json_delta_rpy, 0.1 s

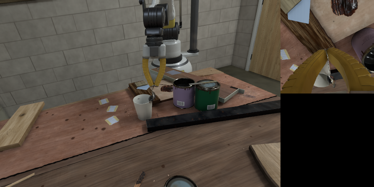R 592 -191 83, 15 -10 -98, 13 99 -8, 0. Camera 1203 -249 380, -88 -1 -47, 6 99 -12

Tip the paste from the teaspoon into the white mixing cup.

{"arm": {"position": {"x": 0.0, "y": -0.3, "z": 1.0}, "rotation": {"roll": 3.6, "pitch": -0.2, "yaw": -0.3}}}
